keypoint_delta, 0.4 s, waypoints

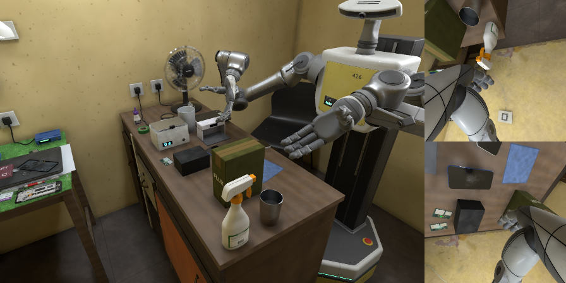R -26 382 969, -88 27 -40, 45 74 -50, 104, tips 7 -21 127, 25 124 128, 7 124 128, -11 125 124. L 203 255 459, -73 -20 -65, 51 -80 -33, 104, tips 8 18 128, 25 -120 130, 7 -121 131, -11 -121 126. Camera 632, -2 50 87, 100 3 0

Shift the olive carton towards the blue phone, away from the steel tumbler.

R473521457506598544535524495t500500500i500500500m500500500r500500500 L435504598493605458498547542t500500500i500500500m500499500r500500500
